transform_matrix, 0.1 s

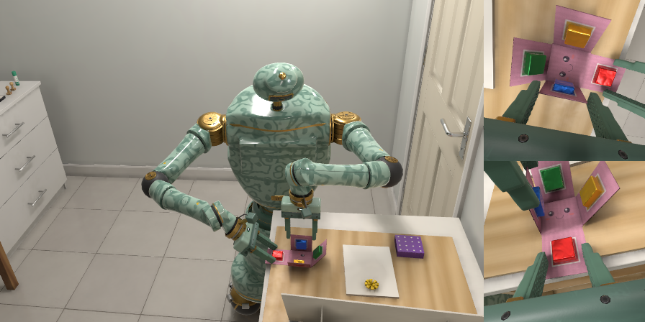R 579 -8 25, 5 78 -62, 100 -6 0, 47. L 563 80 86, 7 1 -100, -8 -100 -2, 65. Base. Camera 1632 53 1005, -85 -11 -52, -9 99 -5
right matrix: 0.037 0.998 0.049 0.579 0.623 -0.061 0.780 -0.008 0.781 0.002 -0.624 0.025; gripper: 0.047
left matrix: 0.994 -0.082 0.070 0.563 -0.083 -0.996 0.012 0.080 0.069 -0.018 -0.997 0.086; gripper: 0.065
base: 0.000 0.000 0.000

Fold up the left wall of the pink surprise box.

right matrix: 0.042 0.998 0.044 0.580 0.634 -0.061 0.771 -0.008 0.772 -0.005 -0.635 0.016
left matrix: 0.981 -0.080 0.177 0.588 -0.082 -0.997 0.007 0.078 0.175 -0.022 -0.984 0.071; gripper: 0.060
